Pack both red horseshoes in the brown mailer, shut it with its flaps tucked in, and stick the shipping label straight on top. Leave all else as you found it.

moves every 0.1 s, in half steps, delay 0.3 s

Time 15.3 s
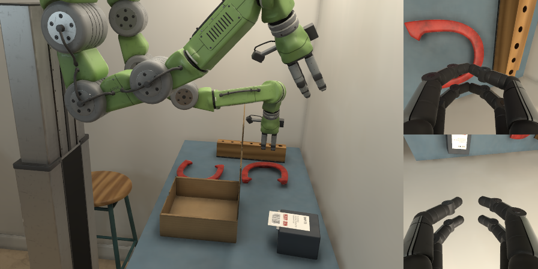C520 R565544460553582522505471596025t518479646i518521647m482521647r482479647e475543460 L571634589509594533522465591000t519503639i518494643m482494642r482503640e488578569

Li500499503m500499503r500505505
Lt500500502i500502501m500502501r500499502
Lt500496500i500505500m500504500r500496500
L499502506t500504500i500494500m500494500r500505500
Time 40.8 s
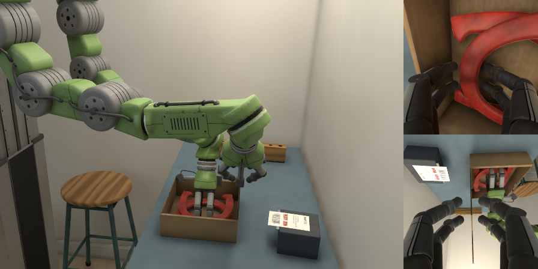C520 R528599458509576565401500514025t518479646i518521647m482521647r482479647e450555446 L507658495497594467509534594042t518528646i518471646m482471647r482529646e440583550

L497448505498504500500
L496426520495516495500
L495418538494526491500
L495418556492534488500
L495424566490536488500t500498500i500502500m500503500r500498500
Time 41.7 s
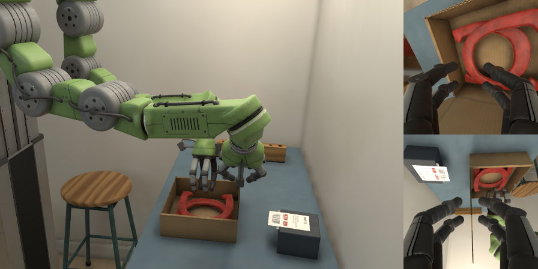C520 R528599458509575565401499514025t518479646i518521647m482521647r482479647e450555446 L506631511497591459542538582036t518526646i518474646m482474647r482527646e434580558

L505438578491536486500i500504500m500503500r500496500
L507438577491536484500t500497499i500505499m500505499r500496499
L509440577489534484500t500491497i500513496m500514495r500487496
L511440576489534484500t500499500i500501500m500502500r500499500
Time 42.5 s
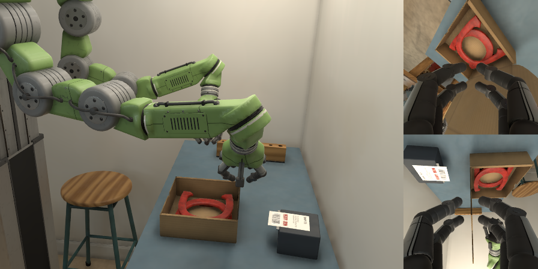C520 R528599458509576565401500514025t518479646i518521647m482521647r482479647e450555446 L509606540495586449582533547021t518519646i518482646m482483646r482518646e438571569

L546446568489532482500
L557452560490532480500
L570466547490530480500
L582482530490530480500
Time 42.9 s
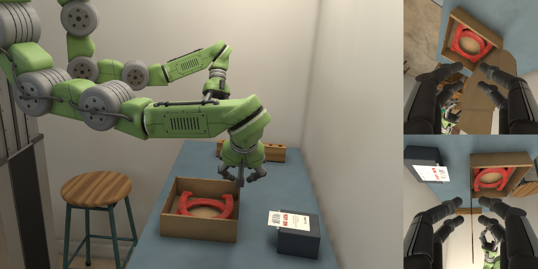C520 R528599458509576565401500514025t518479646i518521647m482521647r482479647e450555446 L517595555493582443594525524026t518521647i518479647m482479647r482521647e448561577

L583510504490528478500
L574534478490526478500
L549546461490522480500
L523544458493518482500
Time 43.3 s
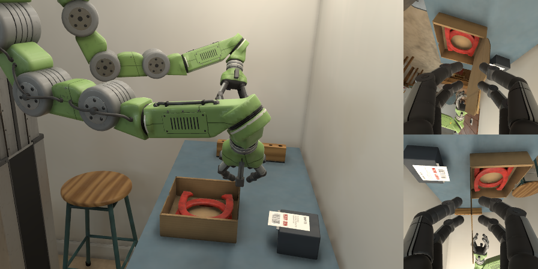C520 R528599459509576565401500514025t518479646i518521647m482521647r482479647e450555446 L536592561490578438599510497026t518521647i518479647m482479647r482521647e465555583

L504530470
L496512487499502494500
hold
hold
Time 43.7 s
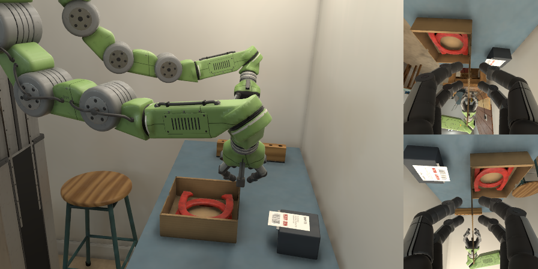C520 R528600458509576565401500514025t518479646i518521647m482521647r482479647e450555446 L541600555490576435599501486026t518521647i518479647m482479647r482521647e471559581

hold
hold
hold
L495498497
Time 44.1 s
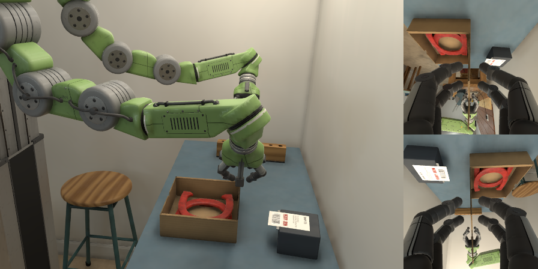C520 R528599458509576565401500514025t518479646i518521647m482521647r482479647e450555446 L541600554491576435599499486026t518521647i518479647m482479647r482521647e471560581

hold
hold
hold
hold
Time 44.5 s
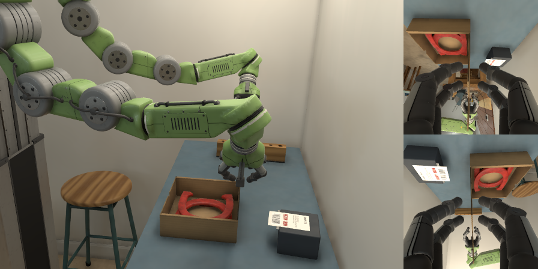C520 R528599458509576565401500514025t518479646i518521647m482521647r482479647e450555446 L541600554491576435599499486026t518521647i518479647m482479647r482521647e470560581

R498514510500500498500i500499500m500499500r500501500 L494514487t500499500i500502500m500502500r500499500
R498532520t500503499i500494498m500494498r500506498 L491530474t500495499i500507498m500507498r500493498
R498540528t500501500i500498500m500498500r500502500 L488538467t500498500i500502500m500502500r500498500
R500536533t500504500i500496500m500496500r500504500 L490536467t500496500i500504500m500504500r500496500
R500532529t500503501i500497501m500497501r500503501 L493530472t500496501i500503501m500503501r500497501
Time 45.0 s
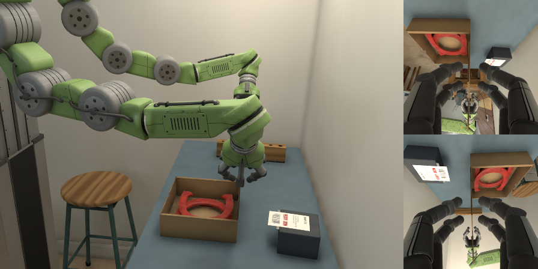C520 R528602460509575565401500514025t518479646i518520647m482520647r482480647e449557447 L541602552491576435599500486024t518520647i518480647m482480647r482520646e470562579

R500524522t500504500i500496500m500496500r500504500 L494524478t500496500i500504500m500504500
R498512512t500504500i500495500m500495500r500505500 L494512489t500495500i500505500m500505500r500496500
Rt500504500i500495500m500495500r500505500 Lt500495500i500505500m500505500r500495500
Rt500504500i500495500m500495500r500505500 Lt500495500i500505500m500505500r500495500
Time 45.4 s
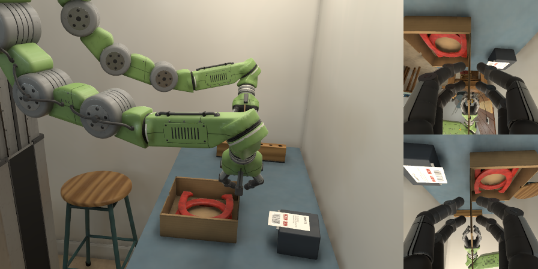C520 R529610466509575565401500514015t518484646i518515646m482515646r482485647e449561450 L540610546491576435599500486013t518514647i518486647m482485647r482515647e468566576

Rt500504500i500495500m500495500r500505500 Lt500495500i500505500m500505500r500495500
Rt500504500i500495500m500495500r500505500 Lt500495500i500506500m500505500r500495500
Rt500504500i500495500m500495500r500501500 Lt500496500i500501500m500505500r500495500
Rt500504501i500499500m500499500 Lt500497499i500505498m500504498r500497499
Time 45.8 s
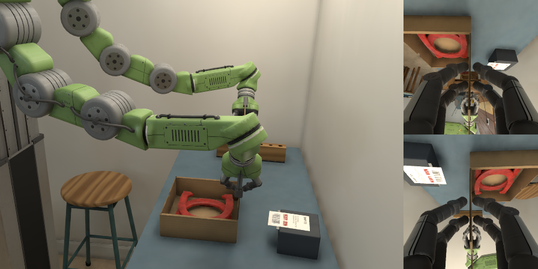C520 R529610467509575565401500514005t518488646i518510647m482510647r482490647e449562450 L539611545491576435599499486003t518509647i518490647m482490647r482510647e468567576

Rt500502499i500495498m500495498r500506498 Lt500493496i500511494m500511494r500491495
Rt500506496i500489494m500489494r500513494 Lt500489494i500518491m500516491r500485492
R498500500t500510494i500483491m500483491r500519491 Lt500489494m500517491r500484492
Lm500516492
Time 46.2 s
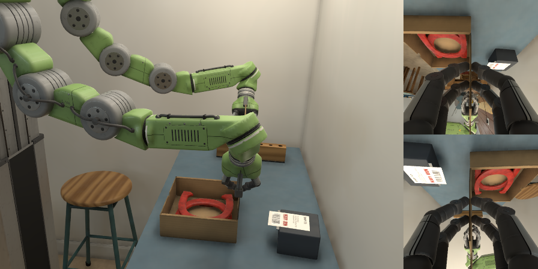C520 R529610466509575565401500514000t518492647i518508647m482508647r482491647e449562450 L539611545491576435599499486000t518507647i518491647m482492647r482508647e468567576

R496500499
Rr500517492
hold
R492500500500508500500 L494498501500490500500
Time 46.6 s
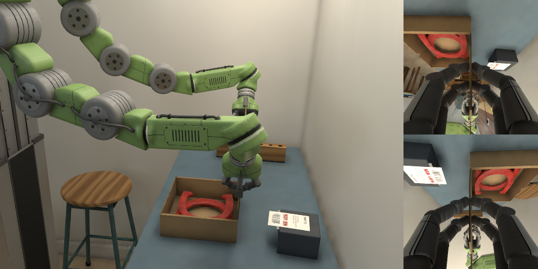C520 R529610467509575565401500514000t518492646i518506646m482506646r482492646e449562450 L539611545491576435599499486000t518506646i518492646m482493646r482507646e468567576

R484500501498522498500 L484498501500476498500
R475500503499534496500 L475498501498466498500
R470500506501538496500 L471498500498462498500
R472500507500538498500 L472498498498462498500
R478500508500538498500 L476498497497462495500
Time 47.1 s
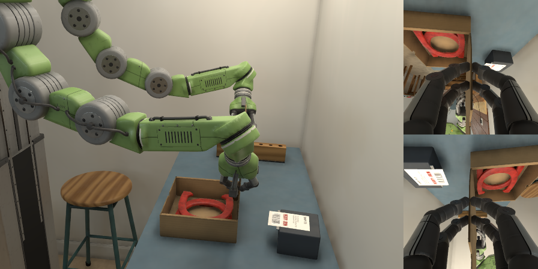C520 R527610467519575563404502527000t518492646i518506646m482506646r482493646e441568452 L538611545501576435600498500000t518507646i518493646m482493646r482507646e460574576

R480500510503540496500t500511495i500487494r500515493 L478500496496462497500i500514493r500486493
R477502512503540496500 L477500493498462498500
R477502514503538496500 L473500491498462498500
R479502514503538496500 L476500489496460497500
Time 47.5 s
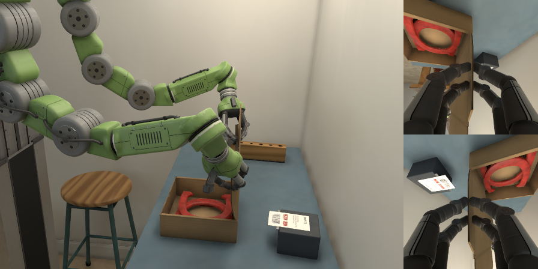C520 R523611468538574555415504553000t518491646i518504646m482507646r482494646e426577458 L533611545521574437596496528000t518508647i518494646m482493646r482506646e446584574

R480502517503538496500 L476502487495462497500
R480504517503538496500 L476502487495462495500
R480504518503538495500 L474504487495462495500
R478506518504538491500 L472504486495464493500
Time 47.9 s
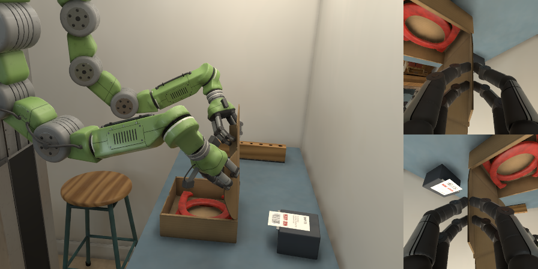C520 R519611471555572542435505576000t518491646i518504646m482507646r482493646e413582463 L529612544542572445583494556000t518508647i518494646m482493646r482507646e431590571

R476508520504538489500 L470506486494464491500
R477508522504538489500 L470508486492464488500
R478510520504536489500 L470508486492464488500t500487494i500513494m500514493
R480510520505536487500 L473510484492464490500
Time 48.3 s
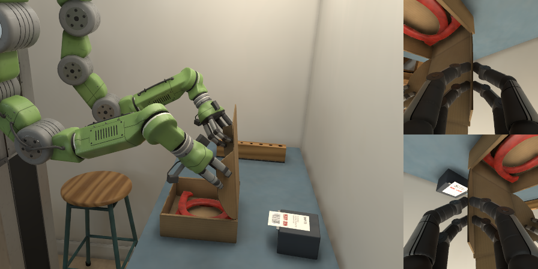C520 R515612473569568526459507591000t518491646i518504646m482507646r482493646e399586468 L524612542560568457564493577000t518508647i518494646m482494646r482507646e416595568

R484510521507538487500 L473510482492464490500
R484510521507538487500 L475510483492466490500
R486510522509536487500 L477512483490466490500
R487510522509536487500t500512494i500489494 L477512483488464489500
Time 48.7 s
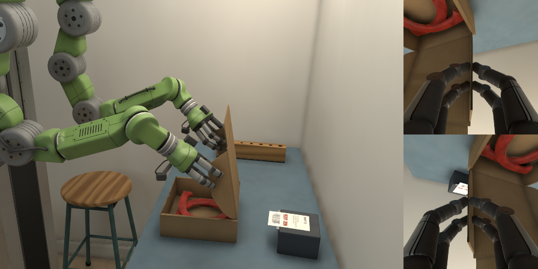C520 R511613476578561510481507598000t518491646i518504646m482507646r482494646e386588470 L520614540573561469544493590000t518508647i518494646m482494646r482508646e401597568

R486512520509534485500 L475514483488466489500
R486514518507530483500 L474516485489470486500
R481520515507522477500 L469522490490478480500
R469530510502514468500 L462532498492488470500
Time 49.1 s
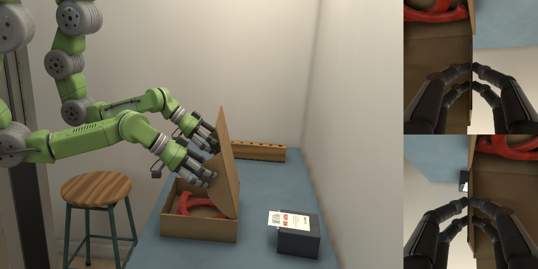C520 R508615480584554493507502600000t518491646i518505646m482507646r482494646e380589468 L517615538583554485519498598000t518507647i518494646m482494646r482508646e393597571

R464538507499506465500 L457540502494496466500
R468538506497502465500 L459542502496498467500
R473538505496502467500 L465542501496500467500
R476538506498502469500 L469542500494500468500
